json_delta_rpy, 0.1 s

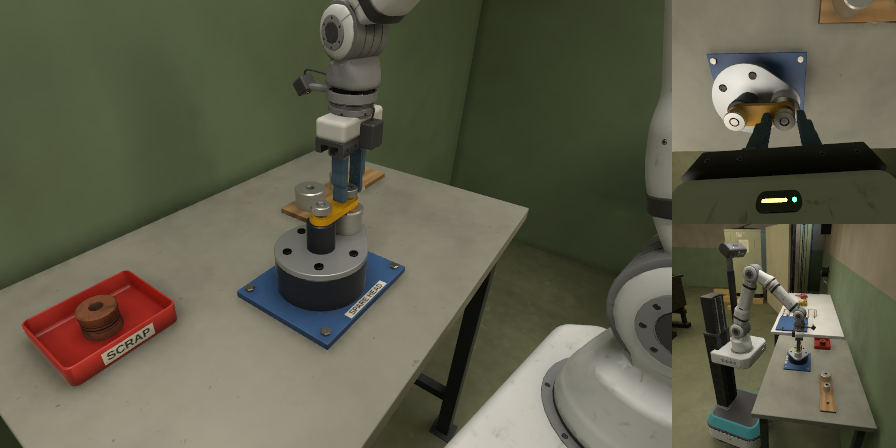R 486 0 153, 1 0 -100, 28 -96 0, 36. Base. Camera 73 395 432, 64 -57 -52, -66 -75 2

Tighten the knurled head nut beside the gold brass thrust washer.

{"arm": {"position": {"x": -0.5, "y": 0.0, "z": 0.4}, "rotation": {"roll": -0.1, "pitch": 0.0, "yaw": 12.8}}}
